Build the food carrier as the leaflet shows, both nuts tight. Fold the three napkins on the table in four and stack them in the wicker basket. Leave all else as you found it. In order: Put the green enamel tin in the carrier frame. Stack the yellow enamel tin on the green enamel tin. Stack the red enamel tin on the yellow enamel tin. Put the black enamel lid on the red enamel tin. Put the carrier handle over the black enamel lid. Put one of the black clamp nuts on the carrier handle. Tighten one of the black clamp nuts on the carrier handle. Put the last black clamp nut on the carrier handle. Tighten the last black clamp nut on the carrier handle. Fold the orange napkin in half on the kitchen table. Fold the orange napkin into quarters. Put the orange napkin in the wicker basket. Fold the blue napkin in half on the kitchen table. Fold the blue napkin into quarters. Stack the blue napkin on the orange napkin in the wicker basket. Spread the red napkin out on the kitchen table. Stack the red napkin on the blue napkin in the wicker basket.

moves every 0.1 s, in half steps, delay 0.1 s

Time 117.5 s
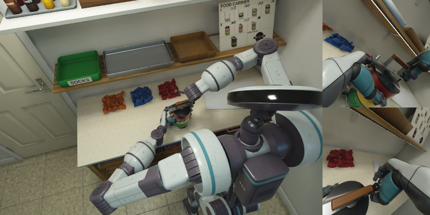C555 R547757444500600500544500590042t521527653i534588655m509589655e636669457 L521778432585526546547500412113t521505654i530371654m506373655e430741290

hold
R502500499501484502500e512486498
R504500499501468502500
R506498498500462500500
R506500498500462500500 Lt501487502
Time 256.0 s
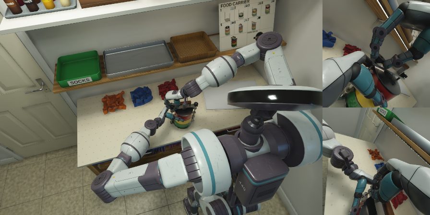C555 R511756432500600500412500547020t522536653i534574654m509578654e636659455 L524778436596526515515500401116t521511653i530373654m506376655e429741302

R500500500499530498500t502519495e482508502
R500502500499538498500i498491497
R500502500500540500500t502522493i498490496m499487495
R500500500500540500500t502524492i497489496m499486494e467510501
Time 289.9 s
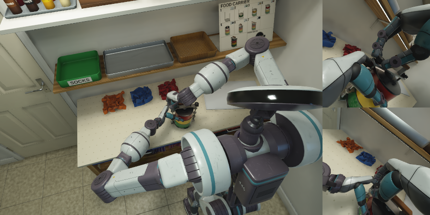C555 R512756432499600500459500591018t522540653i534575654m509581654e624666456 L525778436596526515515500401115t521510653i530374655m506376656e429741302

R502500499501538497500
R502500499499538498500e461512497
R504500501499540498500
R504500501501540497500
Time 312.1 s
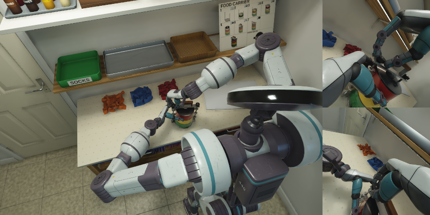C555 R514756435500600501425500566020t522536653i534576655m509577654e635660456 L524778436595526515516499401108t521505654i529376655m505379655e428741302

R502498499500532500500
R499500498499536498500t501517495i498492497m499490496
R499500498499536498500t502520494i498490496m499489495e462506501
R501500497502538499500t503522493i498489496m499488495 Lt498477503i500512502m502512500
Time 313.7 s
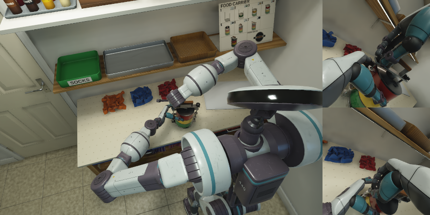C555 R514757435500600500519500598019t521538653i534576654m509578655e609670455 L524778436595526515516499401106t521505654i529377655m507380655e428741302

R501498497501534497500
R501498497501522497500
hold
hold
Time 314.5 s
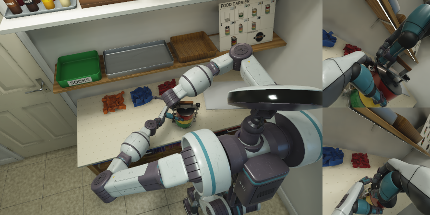C555 R514757435501600501538499593020t522538653i534577654m509578655e604673453 L524778436595526515516499401106t521505654i529377655m507380655e428741302

hold
Rt500499500 Lt497477503m500510500
Ri500500499m500500499
Rt500497500i500502500m500502500
R500500500t500493500i499507500m500507500
Rt500491500i499511500m500510499
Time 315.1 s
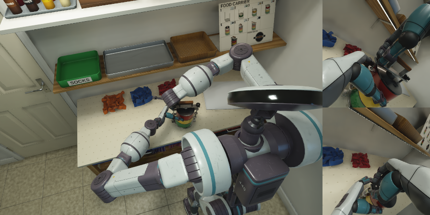C555 R514756435501600501538499593025t522535653i535580654m509581655e604673453 L524778436595526515516499401106t521505654i529377655m506380655e428740302

Rt500494500i499509500m500507499
Ri500504500
Rm500499500
R500500500500498500500i500499500m500499500
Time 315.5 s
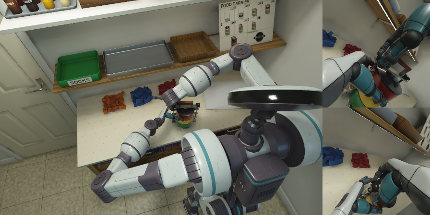C555 R514756435501600501538499593042t521528653i534590654m509590654e604673453 L524778436595526515516499401106t521505654i529377655m506380655e428740302

R500500500498486501500
R498498501498468501500
R501498502500444500500e543468508
R500500500501424502500
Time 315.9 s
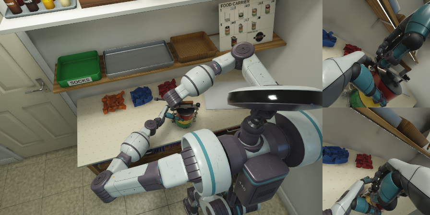C555 R514756435501600500522500598042t521527653i534589654m509589654e606672454 L524778436595526515516499401106t521505654i529377655m506380655e428740302

R503500501499414503500e582464509
R503500501496412501500
R503498501496412501500e595472504
R500500500497416503500
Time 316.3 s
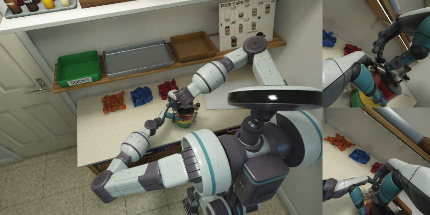C555 R514757435502600500461500592042t521527653i534589654m509589654e621665456 L524778436595526515516499401106t521505654i529377655m506380655e428740302

R500496500499432504500e571484498
R502500499499452503500
R500498500499476503500
hold
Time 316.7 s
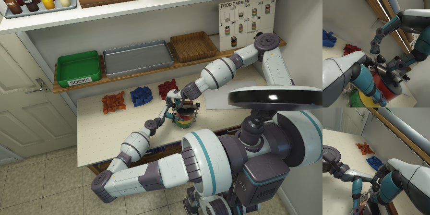C555 R514756435501600501426500567042t521527653i534589654m509589654e634661456 L524778436595526515516499401106t521505654i528377655m506380655e428740302

hold
R499500503498500501500t500501500i500499500m500499500
Rt500504500i500496500m500496500
R500500500i500496500 Lt497479502i501511502m499511500
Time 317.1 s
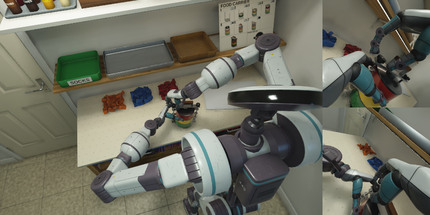C555 R514756435501600500425500566041t521528653i534588654m509588654e636661456 L524778436595526515516499401106t521505654i529377655m506380655e428740302

Rt500504500i500496500m500496500
Rt500503500i500496500m500496500
Rt500503500i500496500m500496500
Rt500503500i500496500m500496500
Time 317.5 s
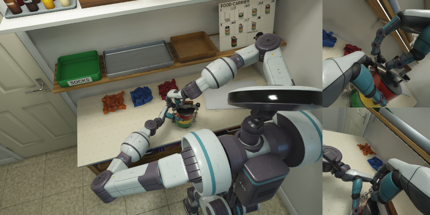C555 R514756435501600500425500566031t522532653i534583654m509583654e636661456 L524778436595526515516499401106t521505654i529378655m505381655e428740302

Rt500503500i500495500m500496500
Rt500503500i500496500m500501500
Rt500503500i500495500m500501500
Rt500504500i500495500
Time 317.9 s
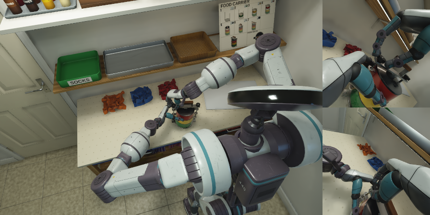C555 R514756435501600500425500566025t522535653i534578654m509581654e636661456 L524778436595526515516499401106t521505654i529378655m505381655e428740302

Rt500499500i500495500
Rt499500500i500499500
Rt500509498i499496499m500495499
Rt501518495i498493497m500492497
Rt501512497i499495498m500495498 Lm501509500
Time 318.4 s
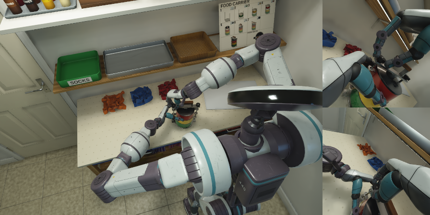C555 R514756435501600500425500566021t521537653i534575655m509581654e636661456 L524778436595526515516499401106t521505654i529378655m505381655e428740302

Rt501513497i499494498m500494498
Rt502515496i499493498m499493498
Rt502516495i499492497m499492497
Rt502517495i499491497m499491497
hold
R500500500500502500500m500492497
R501500502500514500500
R501500502500530500500e475506502
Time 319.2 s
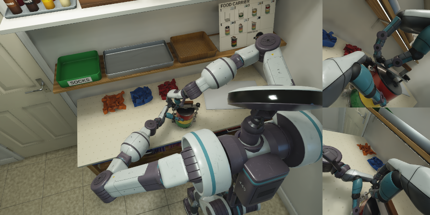C555 R514756435500600500426500567019t521538653i534573654m508580654e636661456 L524778436595526515516499401106t521505654i529378655m505381655e428740302

R500500500500536500500
R500500500502538499500
R500500500502538499500t502520494i498491497m500491497e460506500
R500500500502538499500t502522493i498489496m500489496
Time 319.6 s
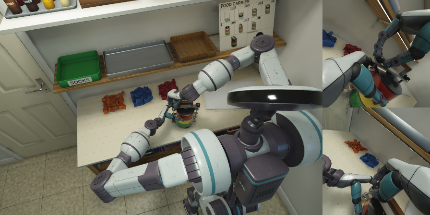C555 R514756435500600500446500584019t521538653i534574654m509580654e630663456 L524778436595526515516499401106t521505654i529378655m505381655e428740302

R502500499501536497500t502520494i498490497m500490497
R501500497499536498500t503518495i498491497m500491496 Lm501510501
R501500497500538500500t504520494i497490497m499489496e459506498
R502500499502538499500t505522493i497489496m499487495
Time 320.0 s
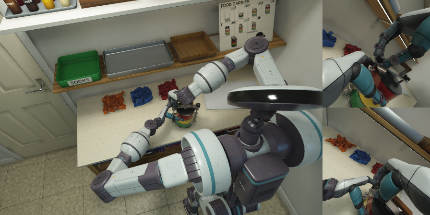C555 R514756435500600500471500596018t519539652i535574654m509581654e623666456 L524778436595526515516499401105t520505654i530378655m505380656e428740302

R501500497501538497500t506523493i497488496m499486495
R501500497499538498500
R501500497499538498500
R503500497499538498500e462512495
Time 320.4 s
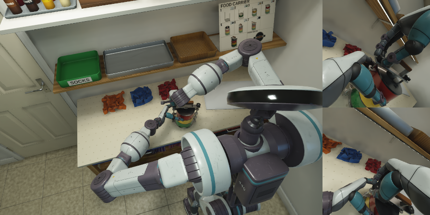C555 R514756435499600500498500600018t518540652i534573654m509582655e615668455 L524778436596526515515499401104t520504654i530378655m505381656e428741302

R503500497499538498500
R503500497501538497500t509523493m499485494
R503502497499540498500t508523492i498489496m499483493
R503502497499536498500
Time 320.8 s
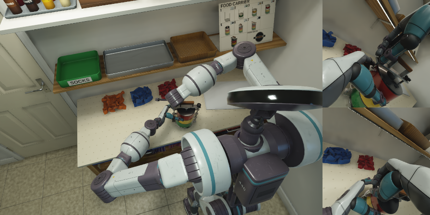C555 R514756435500600501525499597014t521542652i534570654m509582655e608671454 L524778436596526515515500401103t520504654i530379656m505382656e428741302

R503504497499524498500t505521493m499481493
Re489500498
hold
hold
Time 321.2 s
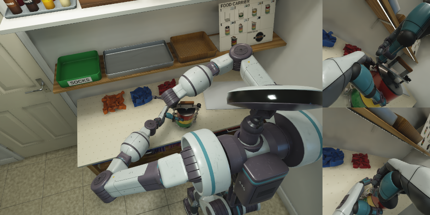C555 R514756436500600501538499593014t521542652i534569653m510583655e604674454 L524778436596526515515500401103t520504654i530380656m505383656e428741302

R505502496
Lt499479502i498509501m501508499
Rt504516495i498495498m499485495 Lt499484502i499507501m501506499
Rt501506498i499498499m500495498 Lt500495501i500502500m500502500
Rt500499500i500501500m500501500 Lt499500500i501499500m500499500
Lt500501500m500499501
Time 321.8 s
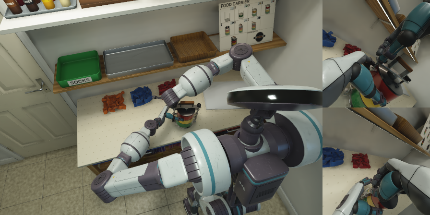C555 R514756436500600501538499593015t521541652i534570653m510584655e604674454 L524778436596526515515500401104t521505654i530380655m506383656e428741302

Rt501499500i500501500 Li500499500m500499500
Rm499500500 Lt500501500i500499500m500498500
Rt501497500i500503500m500502500 Lt500502499i500498500m500497500
Rt500492500i500511500m500506499 Lt500507497i500492498m500490499
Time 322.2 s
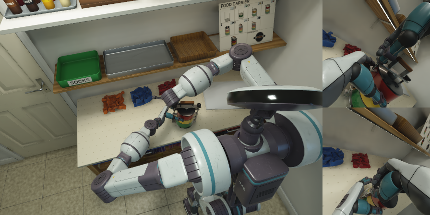C555 R514756435500600501538499593018t521540652i534571653m509585655e604674454 L524778436596526515515500401108t520507654i530378655m505381656e428741302

Rt500489501i500517501m500509499 Lt501512495i500489496m500486497
R504502499t500489501i499520501m499509499 Lt501515493i500486493m500484494
Ri498514501m499503500 Lt500511494i499487493m500487493
Ri499504500m500499500 Lt500507496m500491494
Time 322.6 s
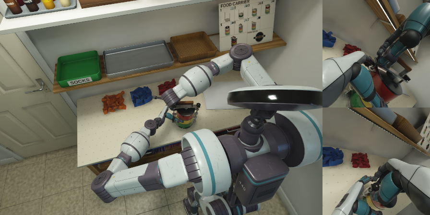C555 R514756435500600500538499592040t521530653i534586654m509594654e604674454 L524778436596526515515500401119t521518649i530368652m505367653e429741302

Rt500499500i500498500m500496500
Rm500496500 Li500499499
R500500500500498500500m500497500
R505498502500484500500m500498500 Lt500501500
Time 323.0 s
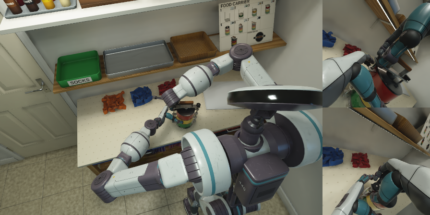C555 R514756435500600500538500592043t521527653i534590654m509591654e604674454 L524778436596526515515500401119t521525645i530359647m505359647e429741302

R510496503500472500500
R507496502500478500500
hold
hold
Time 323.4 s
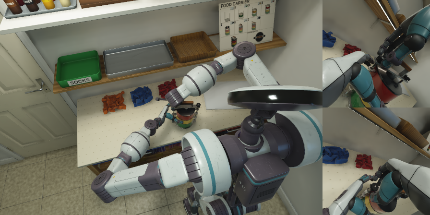C555 R516756435501600501525499597043t521527653i534589654m509590654e608672454 L525778436595526515515500401119t521525645i530359646m505359647e429741302

R498500501
hold
hold
R498500501500486500500 L504500501500502500500
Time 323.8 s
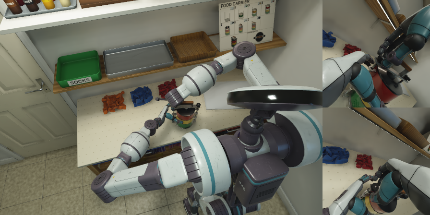C555 R515756435501600500525499597043t521527653i534589654m509590654e608672455 L524778436596526515515500401119t521525645i530359646m505359647e429741302

R494502500498466501500e522482503 L506500500500504500500
R494502500498436501500 L509500501500508500500
R498502501498410501500e584464508 L510500503500510500500
R504502501499396503500 L514500503500510500500
